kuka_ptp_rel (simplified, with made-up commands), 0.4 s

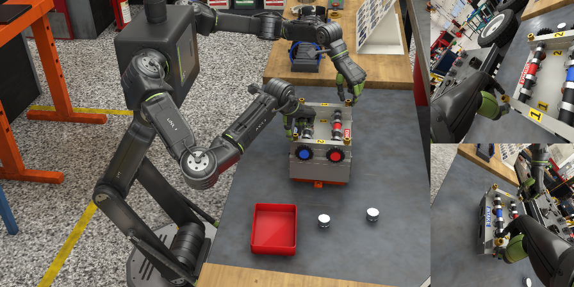R joints 53 43 -49 113 73 -75 -6, 449 -109 170, 0 -1 -100, 46 89 -1, 13, tips 16 28 124, 15 67 125, 7 45 65, -10 42 58, -22 40 53. L joints 68 32 -61 83 65 -67 5, 596 109 171, 0 1 -100, -78 63 0, 14, tips 15 -27 124, 16 -67 125, 7 -44 69, -10 -41 61, -21 -39 56. Torso joints 463. Base. Camera 560 -1371 1026, -23 79 -57, 97 22 -7

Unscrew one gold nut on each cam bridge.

R: PTP_REL {A1 -4.52, A2 -7.13, A3 1.23, A4 10.35, A5 -30.36, A6 -18.11, A7 43.81}
R: GRIP(7.3)
R: SET_thumb({thumb_x -1.0, thumb_y 2.0, thumb_z 0.9})
R: SET_index({index_x -0.1, index_y -5.1, index_z 0.6})
R: SET_middle({middle_x -1.0, middle_y -0.6, middle_z 8.1})
R: SET_ring({ring_x 0.0, ring_y -1.7, ring_z 8.4})
R: SET_little({little_x 0.8, little_y -1.1, little_z 5.9})
L: PTP_REL {A1 4.25, A2 -8.57, A3 2.97, A4 -24.60, A5 24.02, A6 -12.98, A7 -54.96}
L: GRIP(7.7)
L: SET_thumb({thumb_x -0.2, thumb_y -3.6, thumb_z 0.0})
L: SET_index({index_x 0.0, index_y 3.3, index_z 0.0})
L: SET_middle({middle_x -0.4, middle_y 0.2, middle_z 4.0})
L: SET_ring({ring_x 0.1, ring_y 0.8, ring_z 3.2})
L: SET_little({little_x -0.4, little_y 0.1, little_z 2.1})
